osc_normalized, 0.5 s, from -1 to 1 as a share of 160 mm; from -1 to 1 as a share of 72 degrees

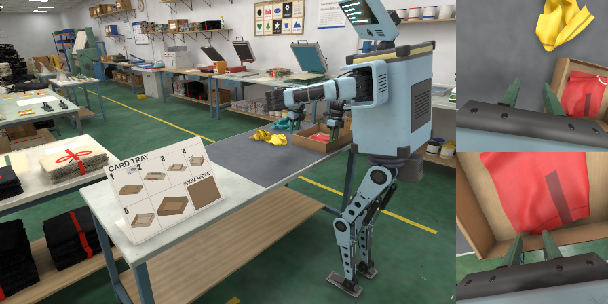R 267 -62 863, 1 2 -100, 0 -100 -2, 40. L 402 150 943, 20 -8 -98, -1 -100 8, 44. Base. Camera -527 1404 1474, 71 -58 -40, -65 -76 -5

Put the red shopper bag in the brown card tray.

[-0.027, -0.040, -0.030, -0.014, 0.001, 0.000, 0.27, 0.000, 0.000, 0.000, 0.000, 0.000, 0.000, 0.20, 0.000, 0.000, 0.000]
